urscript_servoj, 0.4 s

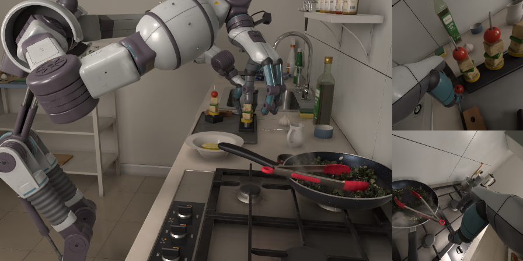R joints 75 74 -31 102 43 -115 80, 627 -655 269, -3 -1 -100, 25 -97 1, 76, tips 21 10 153, 30 106 155, 5 106 155. L joints 116 41 -113 93 65 -39 52, 828 133 19, -2 -7 -100, -96 29 0, 13, tips 21 -35 153, 23 -79 155, 9 -56 78. Torso joints 489. Base. Camera 355 -1470 480, 14 94 -32, 99 -15 0
servoj([1.3081, 1.2858, -0.5488, 1.7840, 0.7566, -2.0110, 1.3886]) # right
rq_move(92) # right
set_thumb([0.021, 0.010, 0.153]) # right
set_index([0.030, 0.106, 0.155]) # right
set_middle([0.005, 0.106, 0.155]) # right
servoj([2.0187, 0.7169, -1.9702, 1.6183, 1.1397, -0.6805, 0.9020]) # left
rq_move(228) # left
set_thumb([0.021, -0.035, 0.153]) # left
set_index([0.023, -0.079, 0.155]) # left
set_middle([0.009, -0.056, 0.078]) # left
set_torso([0.489])
set_base([0.000, 0.000, 0.0000])

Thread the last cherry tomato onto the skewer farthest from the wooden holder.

servoj([1.3043, 1.2874, -0.5492, 1.7849, 0.7577, -2.0085, 1.3906]) # right
rq_move(91) # right
set_thumb([0.022, 0.010, 0.153]) # right
set_index([0.030, 0.107, 0.155]) # right
servoj([2.0908, 0.7314, -1.9642, 1.6472, 1.2175, -0.7261, 0.8633]) # left
rq_move(255) # left
set_thumb([0.022, -0.043, 0.151]) # left
set_index([0.025, -0.070, 0.153]) # left
set_middle([0.009, -0.056, 0.079]) # left
set_torso([0.490])
set_base([0.000, 0.000, 0.0001])
